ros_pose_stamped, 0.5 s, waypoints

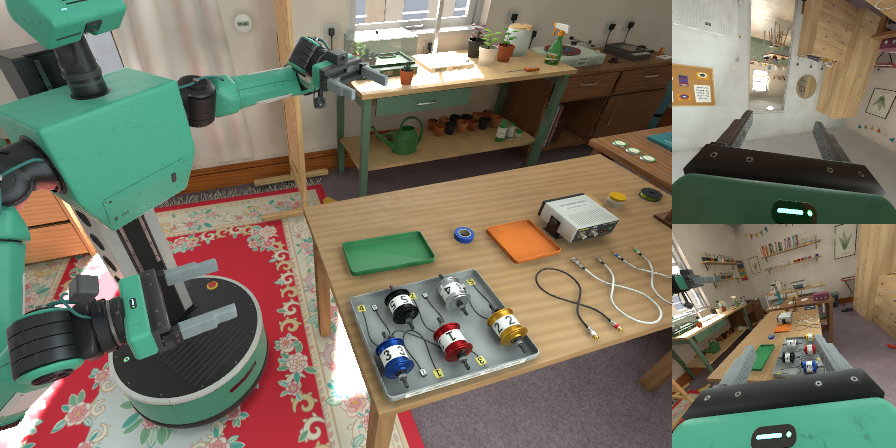R 621 -192 389, 47 88 -8, 88 -47 -3, 87. L 583 313 523, 96 -27 -8, 28 96 5, 89. Camera 960 -395 806, -42 64 -64, 84 54 -1
right_pose: {position: {x: 0.6205, y: -0.1923, z: 0.3891}, orientation: {x: -0.635, y: -0.368, z: -0.578, w: 0.357}}
right_gripper: {position: 0.0865}
left_pose: {position: {x: 0.5825, y: 0.3134, z: 0.5226}, orientation: {x: 0.120, y: 0.726, z: -0.075, w: 0.673}}
left_gripper: {position: 0.0887}

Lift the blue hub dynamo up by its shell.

right_pose: {position: {x: 0.6366, y: -0.1748, z: 0.3779}, orientation: {x: -0.640, y: -0.393, z: -0.568, w: 0.337}}
right_gripper: {position: 0.0316}
left_pose: {position: {x: 0.6287, y: 0.2763, z: 0.4463}, orientation: {x: -0.151, y: 0.782, z: -0.097, w: 0.596}}
left_gripper: {position: 0.0780}
